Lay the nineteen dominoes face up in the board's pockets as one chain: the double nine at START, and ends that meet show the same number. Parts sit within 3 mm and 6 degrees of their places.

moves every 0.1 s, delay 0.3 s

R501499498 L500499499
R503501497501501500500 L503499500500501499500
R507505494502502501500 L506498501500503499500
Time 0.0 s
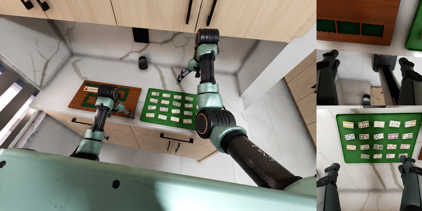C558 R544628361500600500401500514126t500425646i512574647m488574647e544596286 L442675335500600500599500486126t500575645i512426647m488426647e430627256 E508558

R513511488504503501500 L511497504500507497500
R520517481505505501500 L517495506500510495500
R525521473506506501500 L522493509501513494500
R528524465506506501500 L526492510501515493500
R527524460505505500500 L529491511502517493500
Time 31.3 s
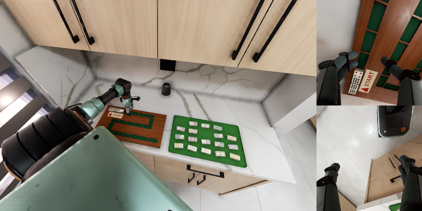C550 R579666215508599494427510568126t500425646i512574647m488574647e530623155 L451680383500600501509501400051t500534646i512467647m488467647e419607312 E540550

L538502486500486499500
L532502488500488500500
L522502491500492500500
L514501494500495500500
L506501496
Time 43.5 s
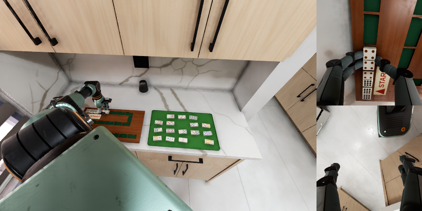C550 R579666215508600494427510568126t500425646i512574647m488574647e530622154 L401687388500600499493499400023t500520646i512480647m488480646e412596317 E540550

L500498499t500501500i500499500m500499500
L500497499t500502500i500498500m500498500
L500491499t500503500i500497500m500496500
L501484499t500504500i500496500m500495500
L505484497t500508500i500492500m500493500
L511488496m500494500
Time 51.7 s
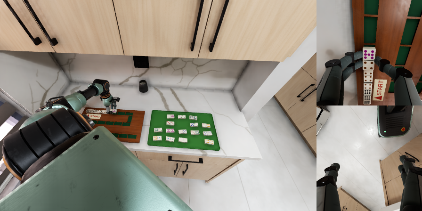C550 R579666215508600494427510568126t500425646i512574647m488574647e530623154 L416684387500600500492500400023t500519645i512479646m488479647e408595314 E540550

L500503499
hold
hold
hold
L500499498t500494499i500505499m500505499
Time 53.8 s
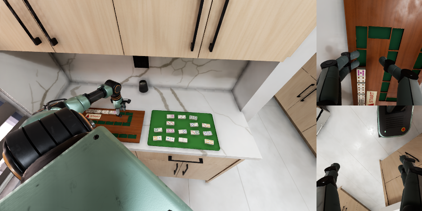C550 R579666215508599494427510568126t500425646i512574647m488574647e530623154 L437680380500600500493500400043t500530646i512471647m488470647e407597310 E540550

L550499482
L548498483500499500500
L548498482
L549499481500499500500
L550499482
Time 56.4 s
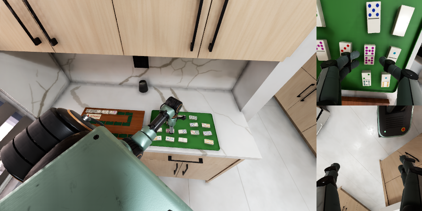C550 R579666215508600494427510568126t500425646i512574647m488574647e529622155 L519685351500600499498499400043t500530646i512471647m488470647e468628290 E540550

L500503499t500494500i500506500m500506500
Lt500494500i500506500m500506500
Lt500499500i500501500m500506500
L499498499t500497499i500503499m500503499
L499492499t500493497i500506498m500505498
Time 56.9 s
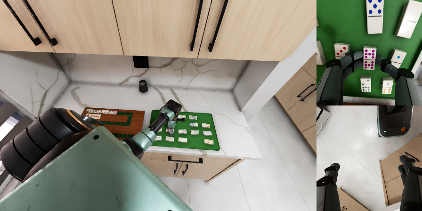C550 R579666215508600494427510568126t500425646i512574647m488574647e529622155 L519690351500600500499500400026t500522646i512479647m488478647e468629289 E540550

L499484500t500490496i500507497m500505497
L495480501
L490481503t500491497i500507498m500506498
L482485506m500507498
L475490509500501500500
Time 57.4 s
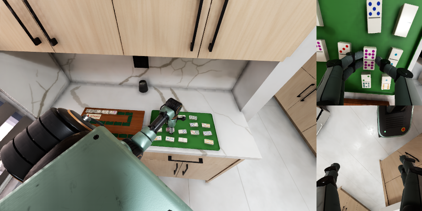C550 R579666215508600494427510568126t500425646i512574647m488574647e529622155 L518686351500600500499500400023t500520646i512480647m488480647e468629289 E540550

L467494513
L460497515499501500500
L455498517
L454499517500501500500
L453499517
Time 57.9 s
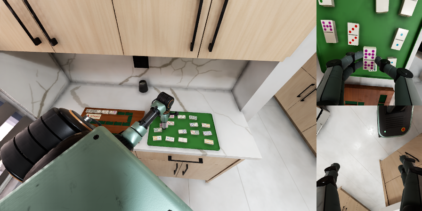C550 R579666215508600494427510568126t500425646i512574647m488574647e529622155 L505680356500600500498500400023t500520645i512480647m488480646e458628294 E540550

L453499517500501500500
L453499518500501500500
L454499517500501500500
L453499517500501500500
L454499517
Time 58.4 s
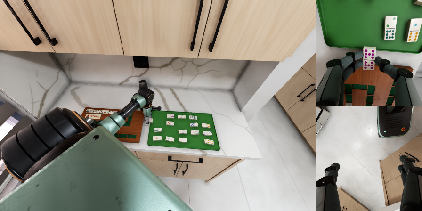C550 R579666215508600494427510568126t500425646i512574647m488574647e530623154 L480680367500600500496500400023t500520645i512480647m488480646e435621302 E540550

L454498517500501500500
L454499516
L453500517501501500500
L454502517501501500500
L461503515
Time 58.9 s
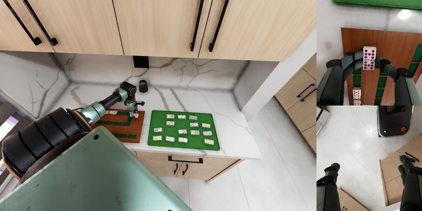C550 R579666215508600494427510568126t500425646i512574647m488574647e530623154 L455680377500600499494499400023t500520645i512480647m488480646e417608308 E540550

L467503512500501500500
L477503508
L486503504
L494501500
hold
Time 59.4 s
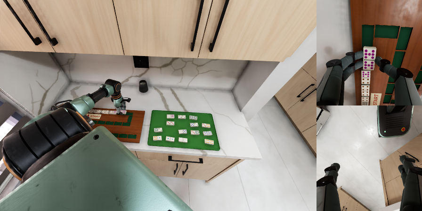C550 R579666215508599494427510568126t500425646i512574647m488574647e530623154 L433682385501600499492500400023t500520645i512480647m488480646e411600312 E540550

L500499499
hold
hold
hold
hold
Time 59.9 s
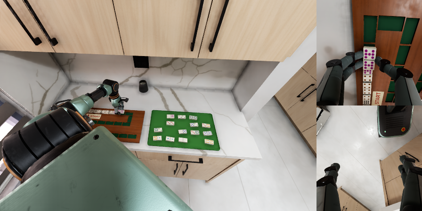C550 R579666215508600494427510568126t500425646i512574647m488574647e530623154 L430683386500600500492500400023t500520645i512480647m488480646e411599313 E540550

L501498498
L502498498
L501498498
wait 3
L500502499
L500506500
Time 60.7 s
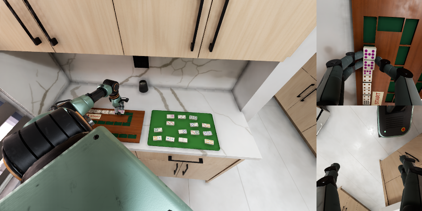C550 R579666215508599494427510568126t500425646i512574647m488574647e530623154 L430683386500600500492500400023t500520645i512480647m488480646e411599313 E540550

L501507500
L500505500
L500504499
L500502498
L500500499
hold
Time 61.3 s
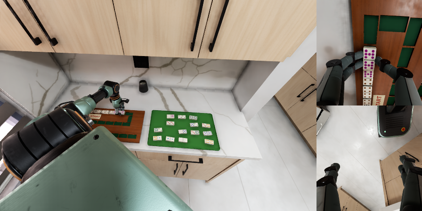C550 R579666215508599494427510568126t500425646i512574647m488574647e530623154 L430686386500600500492500400023t500520645i512480647m488480646e413602313 E540550

hold
hold
L500499499t500496499i500504499m500503499
L501498499t500499500i500500501m500501500
Lt500501500i500498500m500498500
L500497499t500503500i500497500m500497500
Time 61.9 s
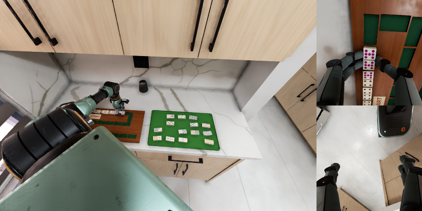C550 R579666215508600494427510568126t500425646i512574647m488574647e530623155 L430687386500600500492500400023t500520645i512480647m488480646e414602313 E540550

L500491499t500504500i500496500m500496500
L501485498t500508500i500492500m500492500
L505485498t500507500
L511487498
L520491497500499500500
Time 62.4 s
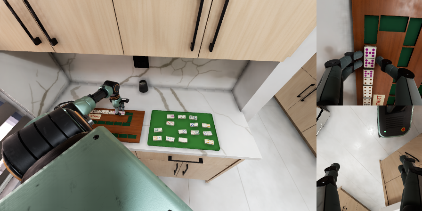C550 R579666215508599494427510568126t500425646i512574647m488574647e530623154 L430685386500600500492500400030t500524646i512477647m488477647e413601313 E540550

L529494497
L539497497500499500500
L546498496500499500500
L552498496500499500500
L553499496500498500500
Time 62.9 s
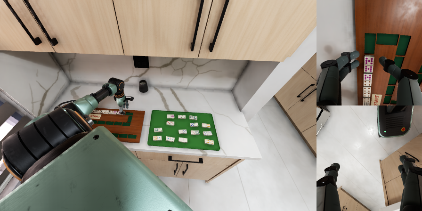C550 R579666215508599494427510568126t500425646i512574647m488574647e530623155 L441680386500600500493500400043t500530646i512471647m488471647e413601313 E540550

L554499495
L554499495500499500500
L553498496500498500500
L553499496
L554499495501499500500
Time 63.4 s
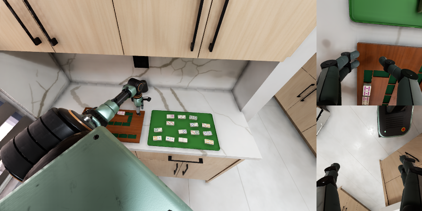C550 R579666215508599494427510568126t500425646i512574647m488574647e530623154 L470680384500600500496500400043t500530646i512471647m488470647e431613313 E540550

L554499495501499500500
L553501496500498500500
L552503496
L547506496
L539507496501499500500
